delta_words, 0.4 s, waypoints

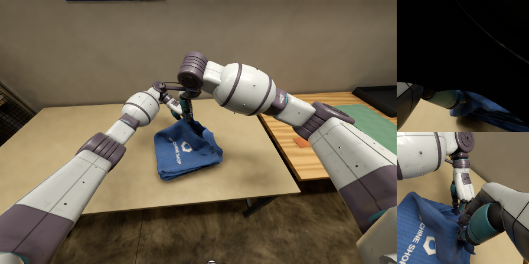R -51 417 468, 4 98 -20, -20 21 96, 0, tips 21 44 154, 30 63 155, 4 64 155. L -78 574 577, 30 94 -16, -83 34 45, 0, tips 22 -55 153, 29 -75 154, 4 -63 154. Base. Head -5 48. Camera 672, 0 74 67, 100 0 0

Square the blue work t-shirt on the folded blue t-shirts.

R right 0t504538483i498475488m503488494 L right 9 up 5 near 9 tipaway 0 open 1t503470486i500521491m503511494 B500500500
